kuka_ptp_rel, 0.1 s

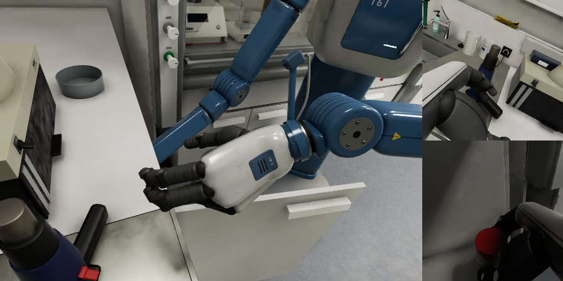R joints 20 17 19 44 -43 -84 167, 520 -785 575, 14 -64 -76, -98 -22 0, 54, tips 21 29 176, 34 102 178, 9 106 178, -15 60 80, -31 59 72. L joints 74 7 -83 75 55 -28 88, 817 -345 1090, -14 -82 -55, -99 17 0, 90, tips 21 -11 177, 34 -122 178, 9 -122 178, -14 -57 93, -31 -56 84. Torso joints 448. Camera 1076 -204 1411, -71 -21 -67, -38 92 11

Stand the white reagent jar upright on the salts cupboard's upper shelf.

R: PTP_REL {A1 0.24, A2 0.05, A3 -0.06, A4 -0.70, A5 -0.06, A6 0.32, A7 0.33}
R: GRIP(38.7)
R: SET_thumb({thumb_x -1.0, thumb_y 1.0, thumb_z -1.0})
L: GRIP(90.2)
